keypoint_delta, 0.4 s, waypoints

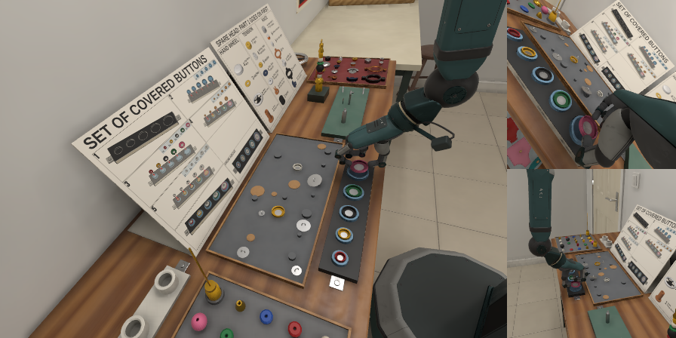R 203 443 453, -1 100 7, -98 -3 22, 21, tips 16 22 106, 17 71 108, 7 44 66. Camera 474, -8 68 73, 99 12 0

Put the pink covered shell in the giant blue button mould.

R507511497469499507499497501t501502500i500496498m500500500
